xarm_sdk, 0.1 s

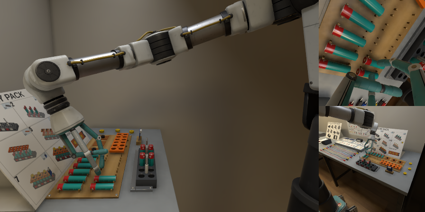R 548 -178 47, -45 0 -89, -89 -1 45, 49, tips 0 53 154, 17 10 200, -17 10 199. Base. Camera 405 304 351, -8 -98 -21, -100 7 5
arm.set_servo_cartesian([547.7, -178.1, 47.3, 153.1, 0.1, -89.4])
arm.set_gripper_position(238)
arm.move_thumb(0.0, 53.2, 154.1)
arm.move_index(17.1, 9.6, 199.5)
arm.move_middle(-17.4, 9.6, 199.3)
base.move(0.0, 0.0, 0.0)

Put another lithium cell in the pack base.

arm.set_servo_cartesian([548.0, -177.5, 47.1, 152.9, 0.2, -89.4])
arm.move_thumb(0.0, 53.2, 153.9)
arm.move_index(17.2, 9.7, 199.5)
base.move(-0.2, 0.1, 0.0)
